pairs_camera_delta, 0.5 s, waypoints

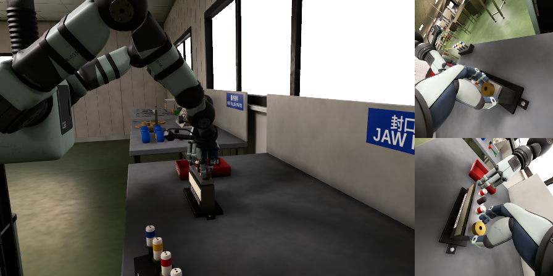R -4 97 868, 3 98 19, 19 -19 96, 39, tips 12 13 104, 20 65 105, 5 65 105, -8 34 55. L -41 73 1025, 2 98 19, 18 -19 96, 38, tips 13 -14 105, 20 -65 105, 6 -64 105, -8 -34 56. Base. Camera 1231, -3 -98 -18

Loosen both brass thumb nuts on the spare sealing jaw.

R: position x=-2 y=+1 z=+0 rotation rx=+1.8 ry=+55.2 rz=+10.4 grip=+1 thumb thumb_x=+0 thumb_y=+0 thumb_z=+0 index index_x=+0 index_y=+0 index_z=+0 middle middle_x=+0 middle_y=+0 middle_z=-1 ring ring_x=+0 ring_y=+0 ring_z=+0 | L: position x=-1 y=+0 z=-2 rotation rx=+1.2 ry=+54.8 rz=+10.3 grip=+1 thumb thumb_x=+0 thumb_y=+0 thumb_z=+0 index index_x=+0 index_y=+0 index_z=+0 middle middle_x=+0 middle_y=-1 middle_z=+0 ring ring_x=+0 ring_y=+0 ring_z=+0 | base forward=+0 left=+0 turn_left=+0.0
